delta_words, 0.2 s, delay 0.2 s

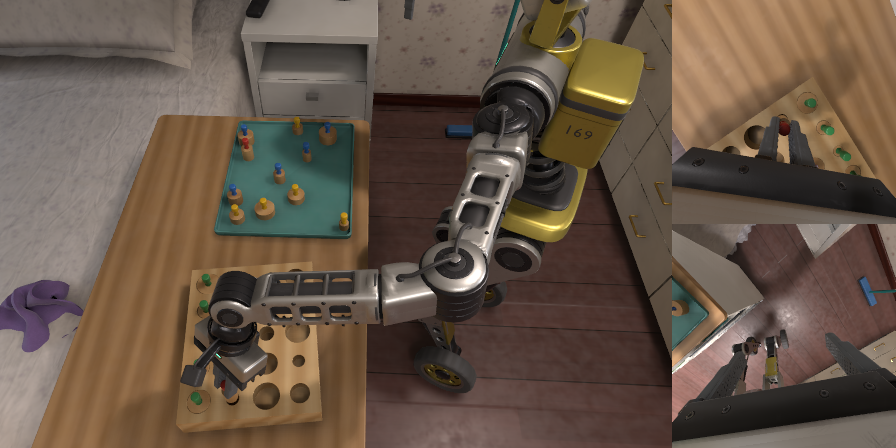R 200 673 1188, 0 100 0, 46 0 89, 110. L -182 798 270, -21 95 -23, -74 0 67, 14. Base. Camera 923, -1 80 60, 100 1 0

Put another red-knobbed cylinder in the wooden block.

L left 1 down 22 away 1 close 14 B500500500
